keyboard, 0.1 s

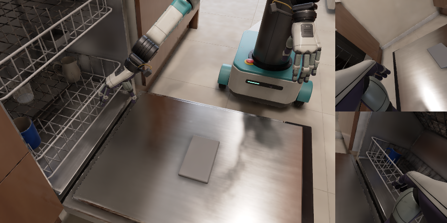R -185 657 717, -6 98 -16, -97 -10 -24, 93, tips 15 -10 122, 21 103 119, 4 105 123, -12 105 119, -27 101 98. L 381 482 680, 0 100 0, 1 0 100, 93, tips 15 10 122, 21 -103 119, 4 -105 123, -13 -106 119, -28 -102 98. Camera 725, 0 70 71, 100 0 0

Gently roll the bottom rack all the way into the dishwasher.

R> a2 little 0 -1 1
